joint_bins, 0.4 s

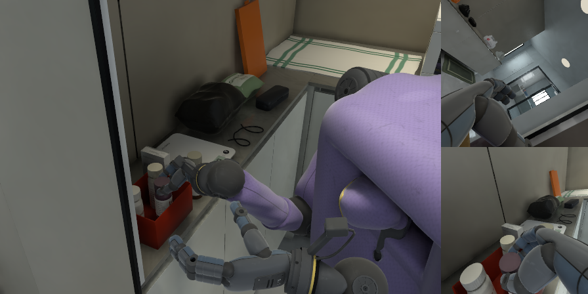R joints 21 -1 -13 121 121 109 -72, 472 -337 115, 70 -31 -65, -40 -92 0, 28, tips 17 18 105, 26 62 106, 7 62 106. L joints 42 21 -52 132 -13 -58 149, 465 -8 285, 39 -90 17, -92 -38 11, 83, tips 17 11 104, 26 -92 107, 7 -92 107. Torso joints 378. Camera 576 372 666, -26 -80 -54, -95 31 1

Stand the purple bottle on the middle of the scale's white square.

170 117 134 135 103 149 77 43 128 128 128 128 128 128 128 128 128 128 128 128 128 128 128 128 255 128 128 128 128 128 128 128 128 128 128
